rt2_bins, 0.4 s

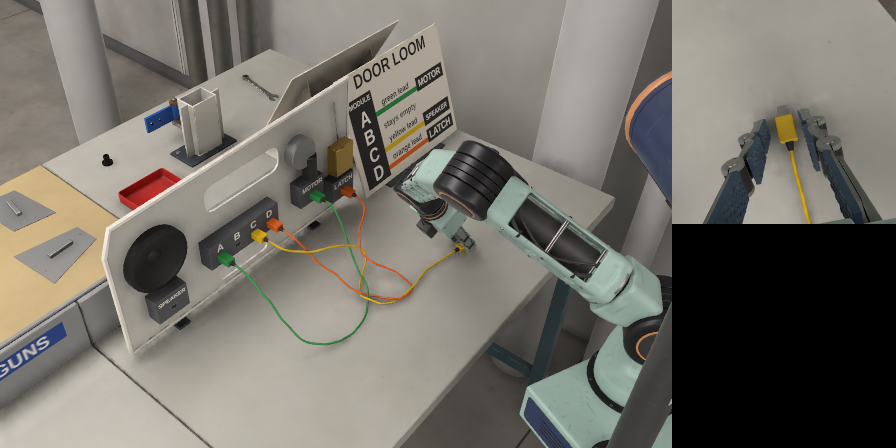R 545 -20 31, 11 -56 -82, -98 -21 1, 36. Base. Camera -403 759 1113, 68 -33 -65, -44 -90 0

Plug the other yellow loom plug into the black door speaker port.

0 128 128 122 128 128 128 188 128 128 128
